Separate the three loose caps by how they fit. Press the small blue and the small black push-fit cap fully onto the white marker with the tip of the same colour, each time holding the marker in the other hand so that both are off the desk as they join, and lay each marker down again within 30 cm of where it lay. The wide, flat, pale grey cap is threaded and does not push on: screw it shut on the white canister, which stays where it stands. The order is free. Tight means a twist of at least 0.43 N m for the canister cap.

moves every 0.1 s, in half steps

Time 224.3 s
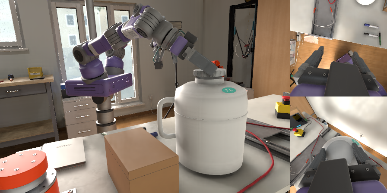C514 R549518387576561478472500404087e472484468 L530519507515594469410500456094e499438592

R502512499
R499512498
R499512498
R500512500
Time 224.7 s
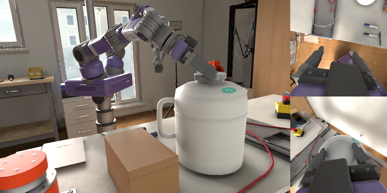C514 R549521387576561478471500404087e472485467 L530519507515594469410500456094e499438592

R501512502
R500510500
R500508500
hold
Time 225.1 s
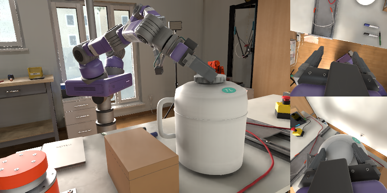C514 R549522387576561478471501404087e472485467 L530519507515594469410500456094e499438592

hold
R499508498501510502500
R499508498501524502500
R498506496501540502500
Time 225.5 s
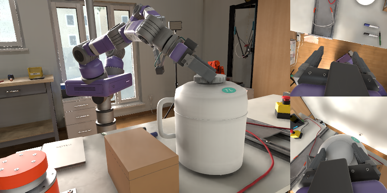C514 R549522387574561471464501407087e476483472 L530519507515594469410500456094e499438592

R498506496501552502500
R496506495501560502500
R496506495502562504500e544516566
R496506495501558502500
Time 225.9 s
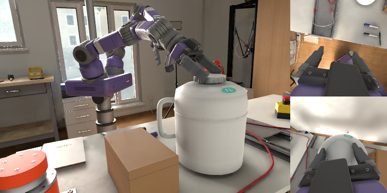C514 R549522386555562444428500430087e487481487 L530519507515594469410500456094e499438592

R497504497501550502500
R497504499501534502500
R498502501500520500510
R500502500500510500500
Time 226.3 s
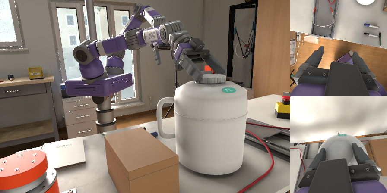C514 R548522385538562431412501452087e490486492 L530519507515594469410500456094e499438592

hold
hold
R499498503500498500500
R491496515498486501500
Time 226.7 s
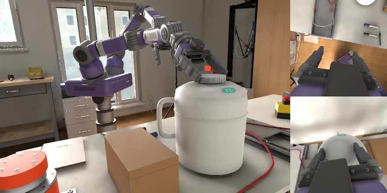C514 R548523386537562431412500453094e490486492 L530519507515594469410500456094e499438592

R484494528497470499500e506452534
R482496525497458497500e495450513
R489498509497448497500e479464474
R494500496497442497500
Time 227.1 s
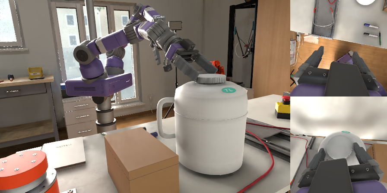C514 R545522390557559444430501429094e489477494 L530519507515594469410500456094e499438592

R497500493496434495500
R501498493495430493500
R508498492496446495500
R518502491498462496500
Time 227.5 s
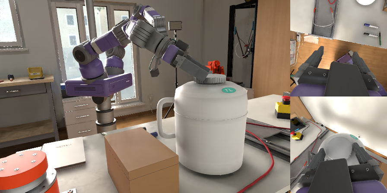C514 R545522389578556471465500406094e478480475 L530519507515594469410500456094e499438592

R524504495499470498500
R514504497500482500500
R504504500500494500500
hold
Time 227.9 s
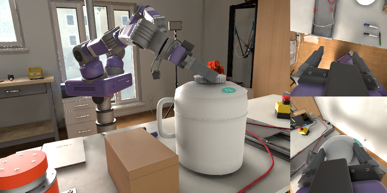C514 R549522388582555485482500402094e469488465 L530519507515594469410500456094e499438592

hold
R499500498500500500481
hold
hold
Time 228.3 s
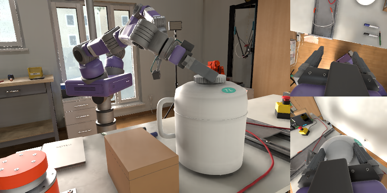C514 R549522388583554485482500402094e469488465 L530519507515594469410500456094e499438592

hold
hold
hold
R500500500500502500500
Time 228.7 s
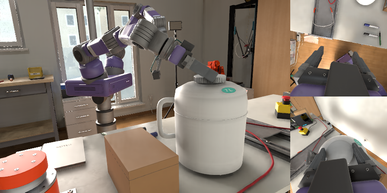C514 R549522388582554485482500402087e469488465 L530519507515594469410500456094e499438592

R500500500500512500500
R501502497500524500500
R501502497500542500500
R498502496500558500500e568464593
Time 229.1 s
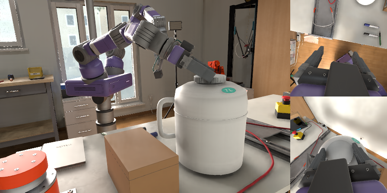C514 R549522387578554470464500407087e478481475 L530519507515594469410500456094e499438592

R498504496501568502500
R497504497501572502500
R497504497500564500500
R497504499500552500500e529528544
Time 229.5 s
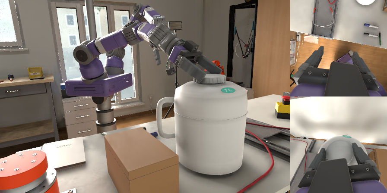C514 R548522386554555436424500436087e489479493 L530519507515594469410500456094e499438592

R500502500500540500500
R500502500500528500510
R503502501500516500500
R503502501
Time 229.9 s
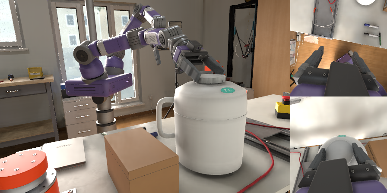C514 R547522386538555425411500454087e492485497 L530519507515594469410500456094e499438592

hold
hold
R496498506500490500500
R488498518500478500500e496454512
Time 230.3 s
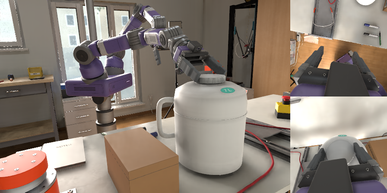C514 R547522387540555426412500452094e492484498 L530519507515594469410500456094e499438592

R482496525500468500500e494452511
R487498516500454500500e484464483
R494500500500442500500e472482447
R496500491500434500500
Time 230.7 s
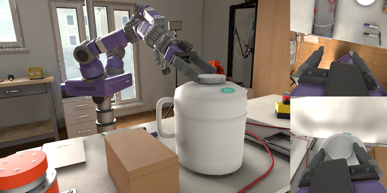C514 R545522390562555443432500426094e489476494 L530519507515594469410500456094e499438592

R497500493500426500500
R504498494500436500500
R512500493500456500500
R523504493500468500500
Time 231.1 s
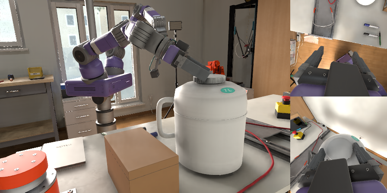C514 R546521388580554475471500404094e477481474 L530519507515594469410500456094e499438592

R519506494500476500500
R507504497500486500500
R502500499500496500500
R501500502
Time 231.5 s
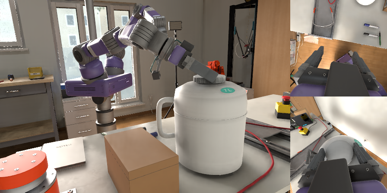C514 R549522387583554485482500402094e469488465 L530519507515594469410500456094e499438592

hold
hold
hold
R500500500500500500481
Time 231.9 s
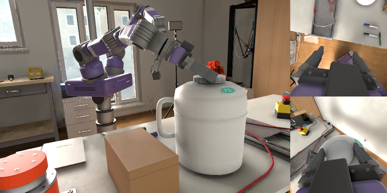C514 R549522388583554485482500402094e469488465 L530519507515594469410500456094e499438592

hold
hold
hold
hold
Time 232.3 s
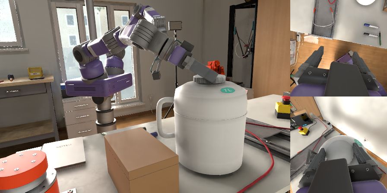C514 R549522388583554485482500402090e469488465 L530519507515594469410500456094e499438592

hold
hold
R502500499500508500500
R501500497500522500500
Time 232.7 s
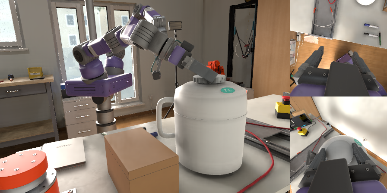C514 R549522387582554481477500403087e471487466 L530519507515594469410500456094e499438592

R501500497500540500500
R500500496500556500500e571464594
R498502496500566500500
R497502497501572502500
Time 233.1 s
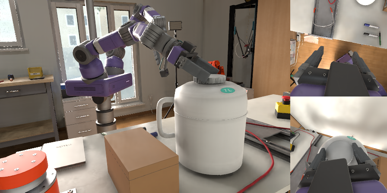C514 R548522386566554448438500421087e485480485 L530519507515594469410500456094e499438592

R495502498501566502500
R497502499500556500500
R498500501500544500500
R500500500500530500500
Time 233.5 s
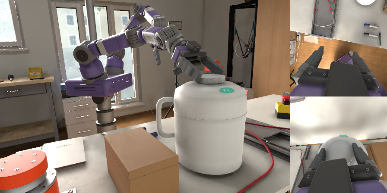C514 R547522386542555427413500450087e491483496 L530519507515594469410500456094e499438592

R503500501500516500510
R503500501
R503500501500502500500
hold
